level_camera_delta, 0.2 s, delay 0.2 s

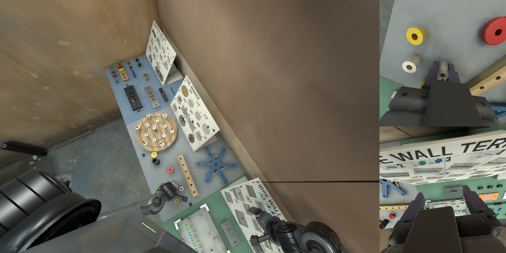R 314 742 -161, 0 100 0, 52 0 -86, 94. L -102 947 -39, 0 100 0, 62 0 79, 26. Base. Head 29 68. Camera 969, 0 93 38, 100 0 0

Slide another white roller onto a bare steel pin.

R500500500 L500495502500501500474 E499500
